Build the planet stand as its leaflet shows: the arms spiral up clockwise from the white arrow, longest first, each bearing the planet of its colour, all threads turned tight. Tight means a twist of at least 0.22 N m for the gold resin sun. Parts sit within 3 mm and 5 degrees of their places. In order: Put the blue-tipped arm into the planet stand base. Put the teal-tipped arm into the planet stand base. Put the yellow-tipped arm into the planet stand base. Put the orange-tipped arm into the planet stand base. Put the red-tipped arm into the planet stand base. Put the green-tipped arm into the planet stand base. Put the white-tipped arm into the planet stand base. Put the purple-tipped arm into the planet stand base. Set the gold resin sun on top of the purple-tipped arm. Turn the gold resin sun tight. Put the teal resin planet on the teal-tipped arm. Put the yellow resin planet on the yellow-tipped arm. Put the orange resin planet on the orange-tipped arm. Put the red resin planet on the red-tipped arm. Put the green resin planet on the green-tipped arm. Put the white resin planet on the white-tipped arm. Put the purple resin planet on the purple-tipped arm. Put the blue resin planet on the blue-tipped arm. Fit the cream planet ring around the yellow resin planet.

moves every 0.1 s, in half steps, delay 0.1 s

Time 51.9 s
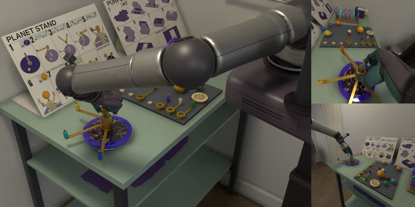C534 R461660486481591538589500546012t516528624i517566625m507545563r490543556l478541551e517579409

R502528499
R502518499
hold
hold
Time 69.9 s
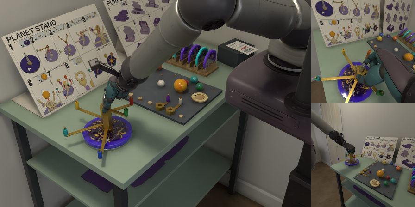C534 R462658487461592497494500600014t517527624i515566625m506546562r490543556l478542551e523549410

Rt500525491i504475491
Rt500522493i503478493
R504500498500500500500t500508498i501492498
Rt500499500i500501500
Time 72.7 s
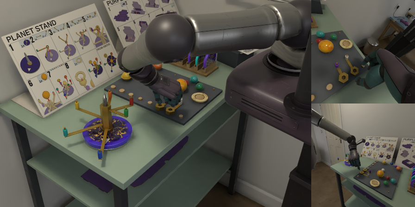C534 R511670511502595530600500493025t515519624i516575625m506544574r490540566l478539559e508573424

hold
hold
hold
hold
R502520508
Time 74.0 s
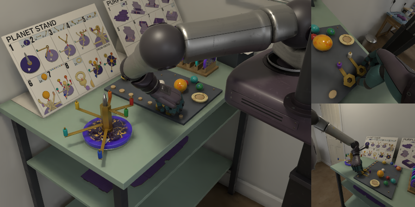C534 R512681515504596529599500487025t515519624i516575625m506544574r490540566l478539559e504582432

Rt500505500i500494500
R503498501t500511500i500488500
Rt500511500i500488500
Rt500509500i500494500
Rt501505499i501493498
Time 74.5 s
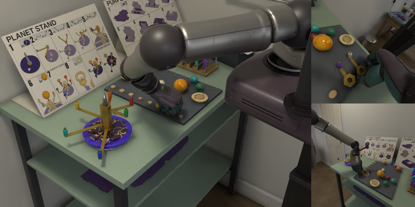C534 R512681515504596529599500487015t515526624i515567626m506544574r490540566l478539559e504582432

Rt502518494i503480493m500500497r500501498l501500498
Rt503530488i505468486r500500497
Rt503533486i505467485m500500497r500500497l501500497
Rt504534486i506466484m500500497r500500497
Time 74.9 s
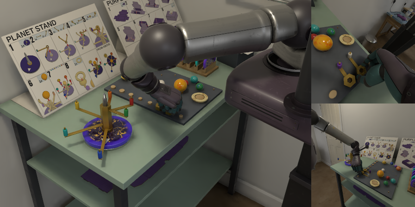C534 R512681515504596529599500487013t515527624i516566625m507544572r490540564l479539558e504582432

R503494501m500500497r500500497l501500498
R503490501i505465484m500500497r500500497l500500498
R503476501m500500497r500500497l500500498
R502464499500496500500
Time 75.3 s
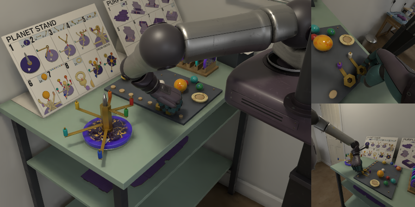C534 R512680515504596529599500487012t515527624i515566625m507544568r490540561l479540555e504581432

R497450495500480500500m500500497r500501497l500501498
R491444491500458500500
R485444487500436500500m500500497l500501498
R482448486500424500500e547458413
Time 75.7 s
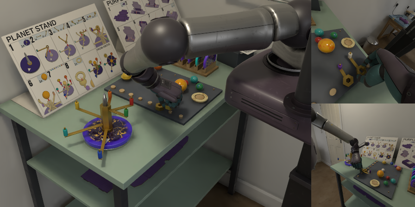C534 R512674515501596529600500496012t515527624i515566625m507544565r490541558l478540553e506577428

R482454486500416500500m500501498r500501499l500501499
R482460486502414499500
R480462487502412499500
R480464485502412499500r499502499
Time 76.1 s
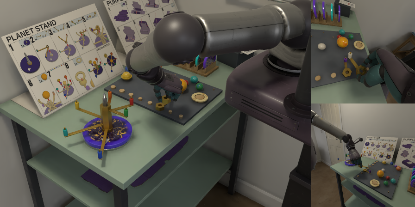C534 R508666513489596526592500538013t515527624i515566625m507545563r490541557l478541551e513569416

R479464488500412500500
R479464488501414502500
R479466488501414502500
R479468488501414502500
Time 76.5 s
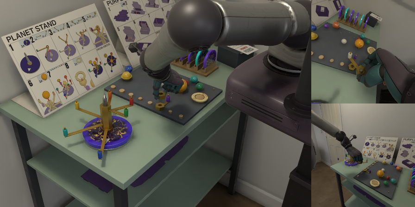C534 R504661510478596518564501577013t515527624i515566625m507545562r490543556l478542551e519558411

R479468488502412499500
R478468491502412499500
R475468490501412502500
R472466489499414503500
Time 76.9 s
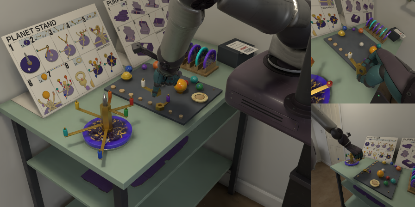C534 R500656508473596506522500598013t515527624i515566625m507545562r490543556l478542551e520541421

R472466487499412503500e508412636
R472466487499412503500
R472468487499412503500
R472468487499412503500
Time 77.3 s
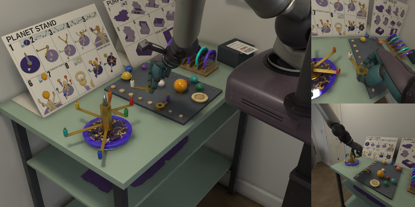C534 R495651506473596493474500597013t515527624i515566625m507545562r490543556l478542551e521525442

R472468487499412503500e529456615
R470468488499412503500
R469470486498412501500
R466470485498414501500
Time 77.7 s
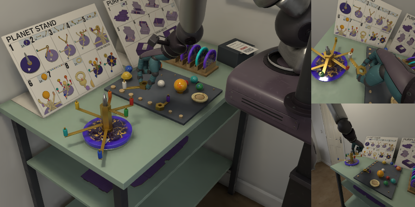C534 R490647503479596481432500574013t515527624i515566625m507545562r490543556l478542551e525518461

R464470486500414500500e526486572
R463472484500414500500e514496556
R461474483500412500500e501506539
R457476481500412500500e490516529
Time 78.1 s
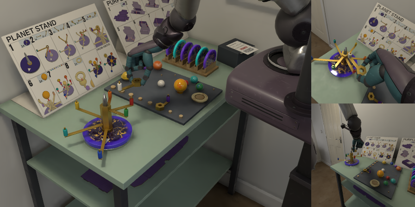C534 R485642500489596473406499534013t515527624i515566625m507545562r490543556l478542551e530514473

R451478477499412498500t503534486
R441482471499416498500
R427492460499422498500
R414502451500432500500
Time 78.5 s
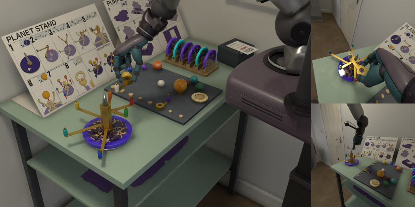C534 R477639496503596471401500487013t515527624i515566625m507545562r490543556l478542551e528517476

R416508452500444500500
R431508458500458500500
R456504475500474500500
hold
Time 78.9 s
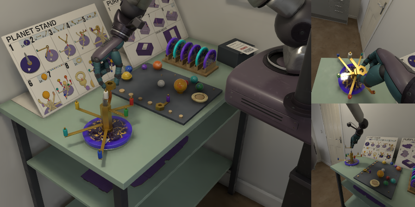C534 R464639489514596474411500455013t515527624i515566625m507545562r490543556l478542551e520525476

R495500494
hold
R502498499
hold
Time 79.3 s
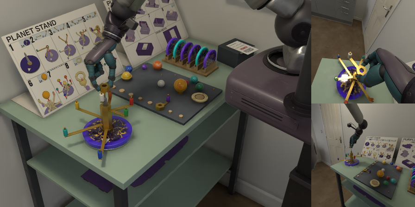C534 R461640487515596475414500450013t515527624i515566625m507545562r490543556l478542551e519527475

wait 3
R503498501
hold
hold
R503518501
R500538500500502500500
R500554500
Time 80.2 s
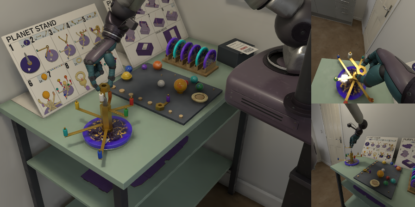C534 R461640487515596475414500450013t515527624i515566625m507545562r490543556l478542551e518527475

R500558500
R502550499
R504540500
R504530500501498502500
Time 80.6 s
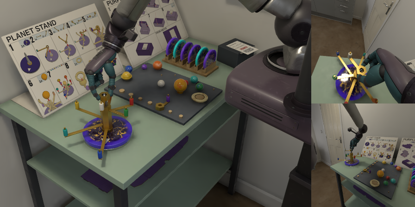C534 R461649487515596474413500450013t515527624i515566625m507545562r490543556l478542551e515533477

R504522500
R503518501
R503514501
hold
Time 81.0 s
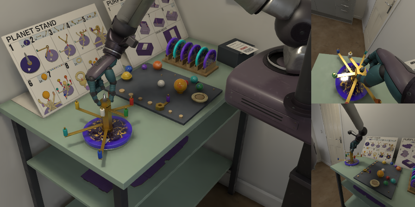C534 R461653487515596475414500450013t515527624i515566625m507545562r490543556l478542551e513536478

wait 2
R503500501t501518494i503482494
R503498501t499500500i500499500
Rt500498500i500502500
R503498501497498499500t500496500i500504500
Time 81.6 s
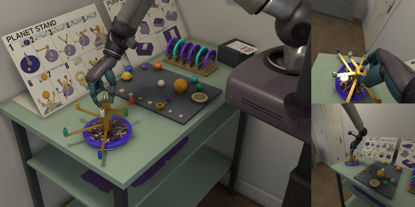C534 R461654487515596475414500450014t515526624i515566625m507545562r490543556l478542551e513536479

Rt500492500i500508500m500499503r500499502l500500501
R501494502i500509500m500498507r501497503l500500503
R500476504500500500500t500496500i500504500m500498507r500499505l500499504
R499456516503498501500m500499507r500499503l501498506
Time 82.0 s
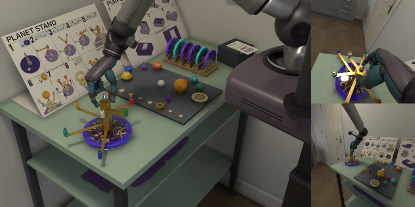C534 R461654487515595474414500449025t515519624i515574626m507544565r490542557l478542552e513537479

R499442549504480503500t500501500m499501505r500501505
R502438586504460505500r500499505
R512452621504438505500m500501502
R525470637505424506500r500500502l500500501
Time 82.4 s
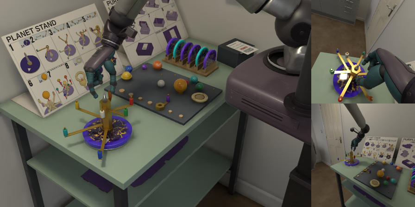C534 R460647493516596477419500442025t515519624i515575626m506544573r490541563l478540558e514535480

R544496627505416506500m500500501r500500501
R565520606505412506500
R588544575504412507500
R606564549504412509500
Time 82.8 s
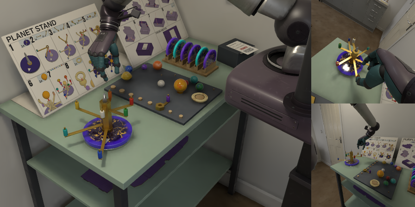C534 R465644514520597488450500413025t515519624i515575626m506544574r490540566l478540559e513544492

R622580527503412510500
R631590514503412510500
R630592506500416509500
R621586501499424507500
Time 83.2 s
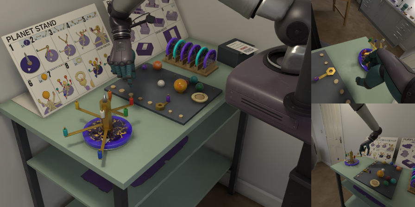C534 R482656521518598500496500400025t515519624i515575626m506544574r490540566l478540559e511550494

R603570501498436505500
R582554500497450504500
R553534499499468503500
hold
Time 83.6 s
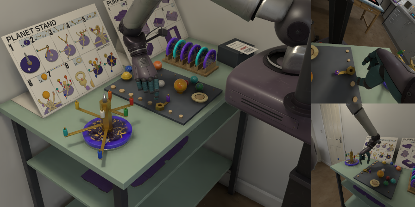C534 R499668521513599505533500406025t515519624i515575626m506544574r490540566l478540559e510553493

hold
R504500500
hold
hold
R505520502e500516513
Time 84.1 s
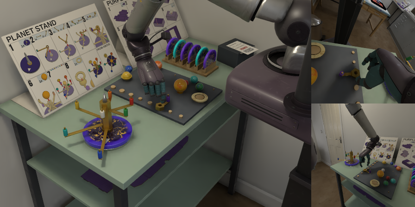C534 R502671521513599506540500408025t515519624i515575626m506544574r490540566l478540559e509554492

R506542504
R509556505
R509556505
R507540501
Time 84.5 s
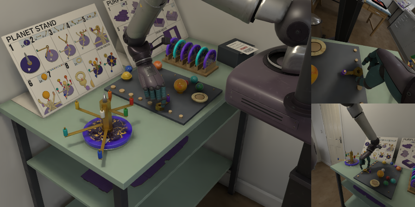C534 R503677522513599506540500408025t515519624i515575626m506544574r490540566l478540559e509557494

hold
hold
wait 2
Rt500506500i500493500
Rt500512500i500487500
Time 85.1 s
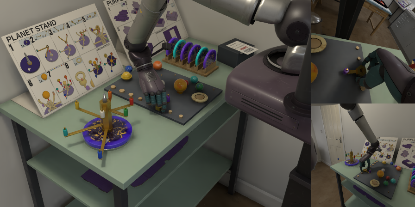C534 R503681522513599506540500408025t515519624i515575626m506544574r490540566l478540559e508561495

Ri500487500
Rt500503499i500495499
Rt502514496i503484495m500500498r500500498l501500499
Rt503527490i505473489m500500497r500500497l501500497
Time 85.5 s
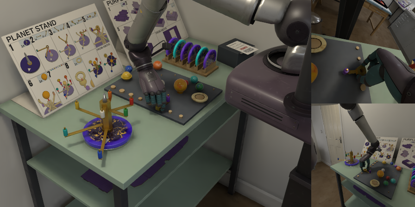C534 R503681522513599506540500408015t515526625i515567626m506544574r490540566l478540559e508561495

Rt504534486i506468485
R503494501m500500497r500500497
R503488501t504534486i506467485m500500497r500500497l501500498
R503474501i506467485m500500497l501501498
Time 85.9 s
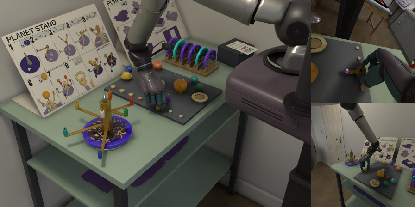C534 R503681522513599506540500408012t515527624i515565625m506544571r490540562l479540556e508561495

R501458497500504500500m500500497r500500497l500501498
R491438491500524500500
R483424484500546500500m500500497r500501497l500500498
R473418477500568500500
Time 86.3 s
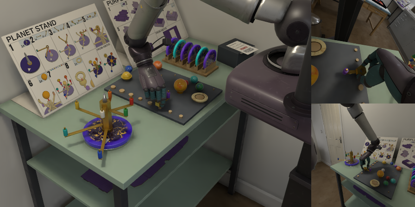C534 R503675522513599505537500407012t515527624i515565625m506544567r490540559l479541554e509557494

R470420475500582500500t504534486m500500497l500501498
R466424472498590501500
R466428472498592501500m500501498r499501499e536426500
R465432473498592501500e538426495
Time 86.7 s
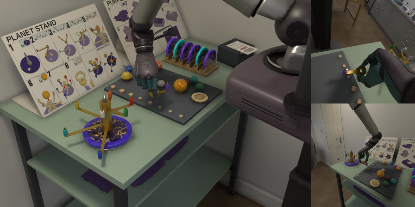C534 R498663518514599500498501400012t515527624i515565625m506544564r490541557l478541552e513546494

R465434470498592501500
R465434470500592500500r500501499l500500499
R465436468500592500500
R465438470500592500500
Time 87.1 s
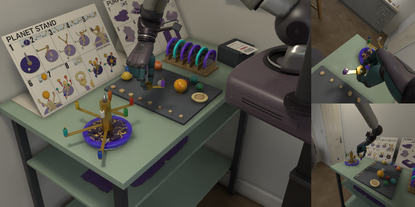C534 R492653513512599493450500414013t515527624i515565625m506545563r490542556l478542551e519534492

R468440471498592501500
R468442471498592501500
R469446468500592500500
R468452467500592500500
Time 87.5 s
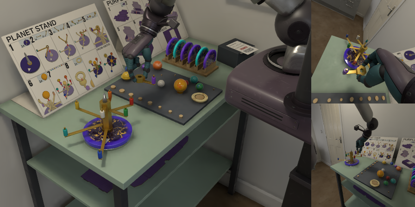C534 R486643508507599488414500449013t515527624i515565625m506545563r490543556l478542551e526522484

R468458467501592502500
R467464469501592502500
R469468468500592500500
R469476468500592500500
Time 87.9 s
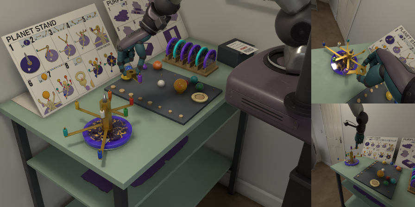C534 R480636503500599486400500497013t515527624i515565625m506545563r490543556l478542551e533512474

R470482466500592500500
R470494466502592499500e498502385
R470502466501592497500e481524360
R469510464502592499500e471544345
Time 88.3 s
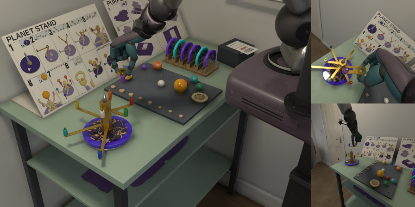C534 R474633498493599487411500546013t515527624i515565625m506545563r490543556l478542551e537508462

R465514464500592500500e471558345
R465516464501592502500e472568356
R464520462500590500500e473574375
R465518466503584501500e472572402
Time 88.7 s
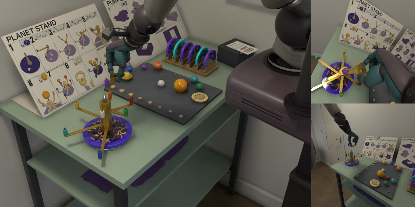C534 R469636493489599491445501584013t515527624i515565625m506545563r490543556l478542551e533515439

R467516469503576501500
R474514475503564501500
R481510480502550499500
R489506487502532499500
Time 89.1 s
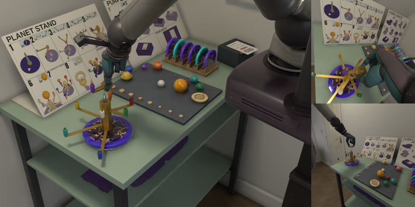C534 R463638488486599497486500599013t515527624i515565625m506545563r490543556l478542551e529525426

R496502493500516500500
hold
hold
hold
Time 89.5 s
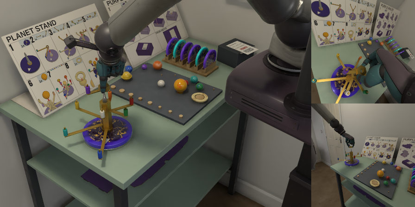C534 R461639487486599500500500600013t515527624i515565625m506545563r490543556l478542551e527529424

R501512502500498500500
R499524503500496500500
R499536503
R501538502
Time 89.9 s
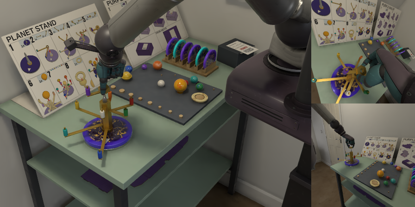C534 R461642487486599500499500600013t515527624i515565625m506545563r490543556l478542551e526530424

R503536501500498500500
R503532501
R502528499500496500500
R502522499500494500500
